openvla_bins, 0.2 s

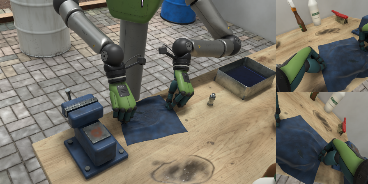R -44 95 851, -14 79 60, 47 58 -66, 0, tips 14 41 125, 18 50 125, 7 44 67, -10 40 59, -21 40 53. L 117 52 929, -44 82 38, -48 -57 67, 0, tips 17 -40 125, 17 -52 126, 6 -44 72, -10 -40 64, -21 -39 57. Camera 1518, 9 -78 -62

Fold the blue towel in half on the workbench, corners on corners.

128 127 127 128 128 128 0 128 128 128 128 128 128 128 128 126 128 129 127 128 129 127 128 126 127 128 128 128 0 128 128 128 128 128 128 128 128 126 128 128 126 129 127 127
